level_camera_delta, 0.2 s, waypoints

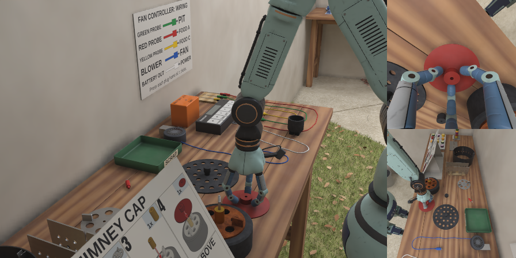R 116 595 844, 0 100 0, -30 0 -95, 39, tips 0 -27 146, 24 14 147, -24 13 147. Base. Camera 618, -2 42 91, 100 4 0

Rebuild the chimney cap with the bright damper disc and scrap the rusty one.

R500484500500500500501t500500500i501500500m500500500
